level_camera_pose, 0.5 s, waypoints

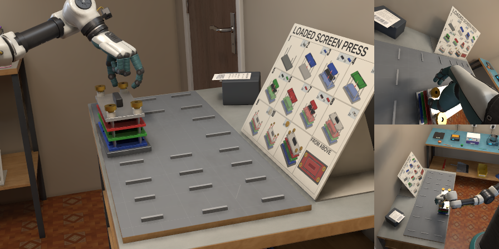R -185 334 1380, 0 100 0, 92 0 -39, 45, tips 15 16 125, 24 77 125, 6 77 125, -10 40 66, -21 39 59. Base. Camera 1327, -2 32 95, 100 7 0
R454583595500600500592500461045t500500500i500500500m500500500r500500500l500500500 B500500500

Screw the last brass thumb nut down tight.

R454578595
